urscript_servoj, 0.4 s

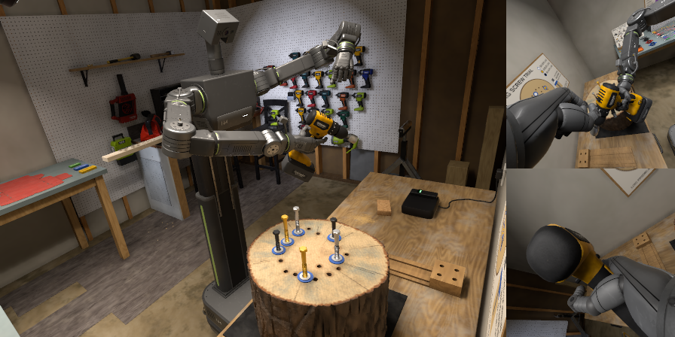R joints 80 41 -101 110 -79 -2 -93, 478 66 1228, -26 96 5, 87 26 -43, 22, tips 30 25 87, 16 83 103, 4 37 76, -8 31 72, -23 43 70. L joints 113 52 -90 91 124 -74 -15, 511 166 1381, -15 -9 -98, -50 87 0, 0, tips 29 -55 86, 17 -35 54, 5 -34 54, -8 -32 49, -19 -31 46. Torso joints 922. Base. Camera 1113 -817 1566, -69 61 -38, 70 71 -12
servoj([1.3878, 0.7088, -1.7680, 1.9232, -1.3820, -0.0280, -1.6166]) # right
rq_move(185) # right
set_thumb([0.030, 0.025, 0.087]) # right
set_index([0.016, 0.083, 0.103]) # right
set_middle([0.004, 0.037, 0.076]) # right
set_ring([-0.008, 0.031, 0.072]) # right
set_little([-0.023, 0.043, 0.070]) # right
servoj([1.9653, 0.9005, -1.5786, 1.5879, 2.1702, -1.2905, -0.2619]) # left
rq_move(255) # left
set_thumb([0.029, -0.055, 0.086]) # left
set_index([0.017, -0.035, 0.054]) # left
set_middle([0.005, -0.034, 0.054]) # left
set_ring([-0.008, -0.032, 0.049]) # left
set_little([-0.019, -0.031, 0.046]) # left
set_torso([0.922])
set_base([0.000, 0.000, 0.0000])

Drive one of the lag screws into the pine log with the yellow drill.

servoj([1.5462, 0.7031, -1.8182, 1.9500, -1.6325, 0.1999, -0.9774]) # right
rq_move(231) # right
set_thumb([0.027, 0.066, 0.066]) # right
set_index([0.017, 0.075, 0.105]) # right
set_middle([0.004, 0.036, 0.042]) # right
set_ring([-0.008, 0.035, 0.039]) # right
set_little([-0.018, 0.035, 0.037]) # right
servoj([1.9641, 0.9057, -1.5792, 1.5974, 2.1683, -1.2860, -0.2593]) # left
set_ring([-0.008, -0.032, 0.050]) # left
set_little([-0.018, -0.031, 0.046]) # left
set_torso([0.924])
set_base([0.000, 0.000, 0.0002])
